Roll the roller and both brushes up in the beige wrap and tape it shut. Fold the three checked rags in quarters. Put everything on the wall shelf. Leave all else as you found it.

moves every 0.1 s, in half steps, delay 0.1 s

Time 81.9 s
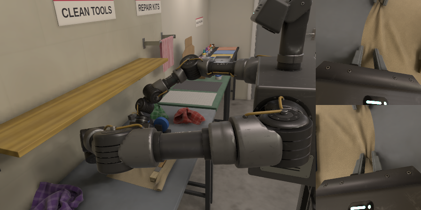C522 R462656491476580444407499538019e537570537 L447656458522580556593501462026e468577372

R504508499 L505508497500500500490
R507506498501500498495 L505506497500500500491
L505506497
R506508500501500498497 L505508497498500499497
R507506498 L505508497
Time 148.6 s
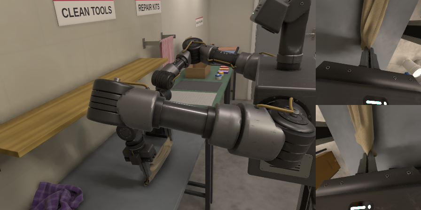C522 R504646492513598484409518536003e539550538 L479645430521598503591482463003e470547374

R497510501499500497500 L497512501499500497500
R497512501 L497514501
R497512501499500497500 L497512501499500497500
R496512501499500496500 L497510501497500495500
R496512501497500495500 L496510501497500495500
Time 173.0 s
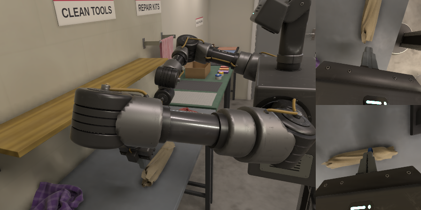C522 R490635473482598507537500593002e528542516 L477630423510594532593503463000e472542343

R505524447492500480500 L503508490507500504500
R498530453490500478500 L506512489509500505500
R497528465491500482500 L505510491507500504500
R497520478495500490500 L502508494505500504500
R501510492497500495500
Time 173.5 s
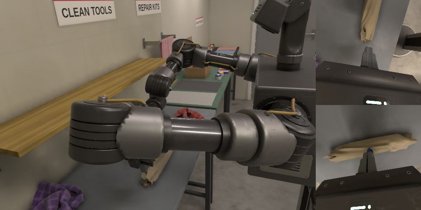C522 R490641462499600501537500593002e523547507 L478633421507592538593508463000e472545337

hold
L502498501
hold
R498500499
hold
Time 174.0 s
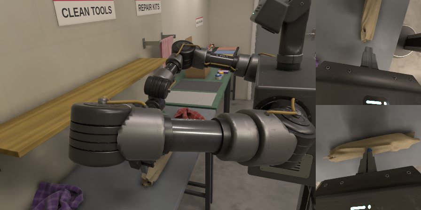C522 R490642462500600500537500593002e523548507 L478633421506592538593509463000e472545337

L503502505504502499500
L505504512509502499500e500508494
L506510519514502496500
L510512527519502494500
L511514531523502493500
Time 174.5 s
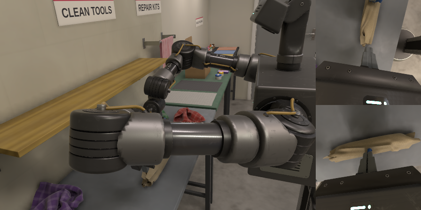C522 R490642462500600500537500593002e523548507 L480634425510588547592510462000e471550335

L511514531523502493500
L513514532523502493500
L512514533523504493500
L510512533523504493500
L511512531523502493500
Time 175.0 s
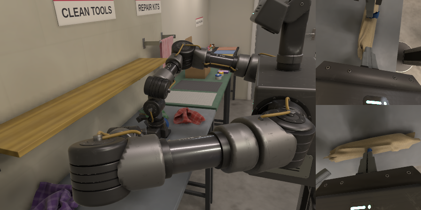C522 R490642462500600500537500593002e523548507 L482638434516575564592512462000e471562331

L512512529523502493500
L512514529523502493500
L509510524519502494500
L507506517514502496500
L503502509
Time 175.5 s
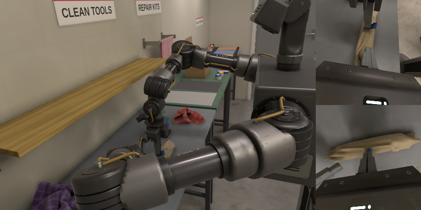C522 R490642462500600500537500593002e523548507 L485641441522562576592514463000e471573330

hold
hold
hold
R500502500
R500504500
R500508500
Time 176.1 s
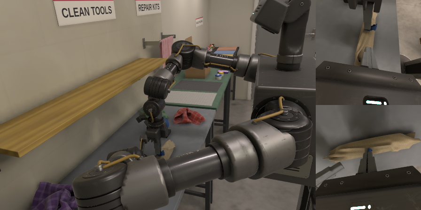C522 R490642462500600500537500593002e523548507 L485641441522561576592514463000e471574330

R500510500
R500512500
R498514499
R498510499
R500506500
